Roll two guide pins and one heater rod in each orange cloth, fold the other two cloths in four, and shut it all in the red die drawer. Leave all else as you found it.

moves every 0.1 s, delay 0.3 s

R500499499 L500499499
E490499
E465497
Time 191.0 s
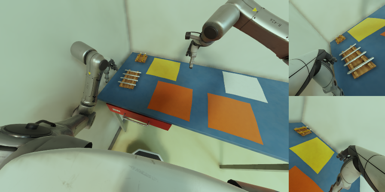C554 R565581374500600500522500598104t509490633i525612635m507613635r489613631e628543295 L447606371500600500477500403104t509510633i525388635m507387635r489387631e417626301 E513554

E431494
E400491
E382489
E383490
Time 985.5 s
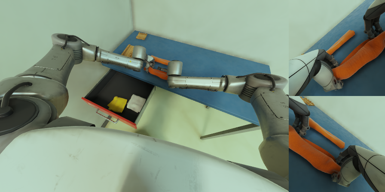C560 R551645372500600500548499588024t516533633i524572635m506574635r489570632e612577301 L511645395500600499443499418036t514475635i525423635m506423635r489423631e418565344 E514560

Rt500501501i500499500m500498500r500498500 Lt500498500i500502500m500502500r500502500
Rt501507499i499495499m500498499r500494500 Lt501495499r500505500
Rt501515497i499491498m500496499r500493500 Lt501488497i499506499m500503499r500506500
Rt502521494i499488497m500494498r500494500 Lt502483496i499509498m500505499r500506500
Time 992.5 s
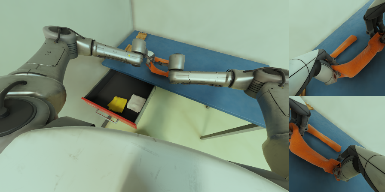C560 R550634371500600500548499588000t518548632i525565636m503562635r489556631e614570302 L511634395500600499443499418000t519449631i526437635m504444633r489444631e416558344 E514560

Rt506542471 Lt506461472
Rt506542471 Lt506461472
R499499499t506542471 Lt506461472
R495498499t506542471 L496498499t506461472
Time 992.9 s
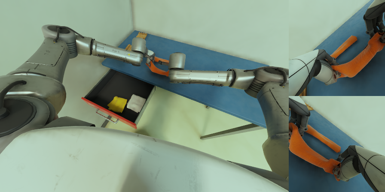C560 R551633371500600500548499588000t518548632i525565636m503562635r489556631e614570302 L511633395500600499443499418000t519449631i526437635m504444633r489444631e416558344 E514560

R490497500t506542471 L490498500t506461472
R482496501501498500500t506542471 L481497500t506461472
R475497502502497500500t506542471 L474496499501499499500t506461472e480494493
R474497501502498499500t506542471 L472496499502499499500t506461472
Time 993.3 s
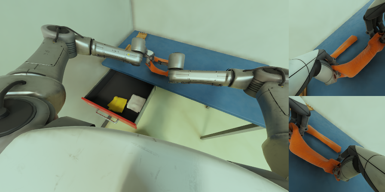C560 R549633371500600500548499588000t518548632i525565636m503562635r489556631e613570302 L509633395499600499443499418000t519449631i526437635m504444633r489444631e415558344 E514560

R476497499502498499500t506542471e481500511 L475497498502500499500t506461472
R478497499t506542471 L477498498501500499500t506461472
R479497499502498500500t506542471 L478498496501499499500t506461472
R479498497502497500500t506542471 L478498496501499499500t506461472i494530485
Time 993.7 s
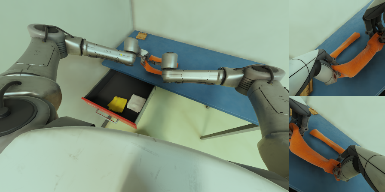C560 R540632372502600502546497589000t518548632i525565636m503562635r489556631e607571306 L499632395501600501444501417000t519449631i526437635m504444633r489444631e407556341 E514560

R478498496502497500500t506542471 L477498495501500499500t506461472
R477499496502498499500t506542471 L476499494502500499500t506461472
R476499496502497499500t506542471e480501508 L475499494502499499500t506461473
R475499495502497499500t506542471e482500507 L473499492502499498500t506461473
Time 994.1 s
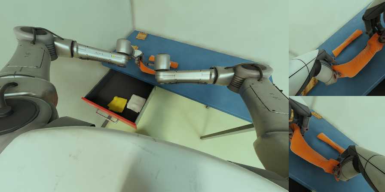C560 R529632372502600505542494591000t518548632i525565636m503562635r489556631e599572310 L488632394502600502444503417000t519449631i526437635m504444633r489444631e396555335 E514560

R475498494503497499500t506542471e480502507 L473499491502500498500t506461473
R474499492503497500500t506542471m503483492e480504506 L474499490502500498500t506461472m501512493
R475499491503497500500t506542471 L474499490502499499500t506460472
R477499491503497499500t506542471 L475500489502499499500t506460472
